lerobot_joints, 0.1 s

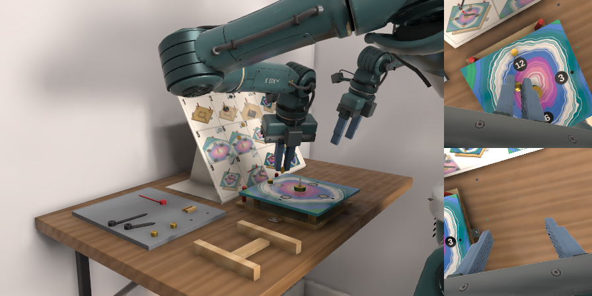R joints 76 65 -101 135 -130 73 74, 366 -229 133, 32 0 -95, 6 -100 2, 76. L joints 69 27 -96 116 -131 73 57, 386 14 101, 27 -20 -94, -60 -80 -1, 11. Torso joints 484. Base. Camera -147 773 354, 67 -71 -23, -72 -69 0
{"right_j1.pos": 75.9, "right_j2.pos": 65.1, "right_j3.pos": -100.6, "right_j4.pos": 134.8, "right_j5.pos": -129.9, "right_j6.pos": 73.1, "right_j7.pos": 73.9, "right_grip.pos": 69, "left_j1.pos": 69.2, "left_j2.pos": 27.2, "left_j3.pos": -96.5, "left_j4.pos": 115.8, "left_j5.pos": -130.6, "left_j6.pos": 73.1, "left_j7.pos": 57.3, "left_grip.pos": 10, "t1.pos": 484.2, "forward.pos": 0.0, "left.pos": 0.0, "turn_left.pos": 0.0}

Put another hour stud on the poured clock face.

{"right_j1.pos": 75.8, "right_j2.pos": 65.1, "right_j3.pos": -100.6, "right_j4.pos": 134.8, "right_j5.pos": -130.0, "right_j6.pos": 73.0, "right_j7.pos": 73.9, "right_grip.pos": 69, "left_j1.pos": 69.4, "left_j2.pos": 16.9, "left_j3.pos": -97.2, "left_j4.pos": 112.1, "left_j5.pos": -130.3, "left_j6.pos": 74.6, "left_j7.pos": 57.4, "left_grip.pos": 0, "t1.pos": 484.8, "forward.pos": -0.1, "left.pos": 0.2, "turn_left.pos": 0.0}
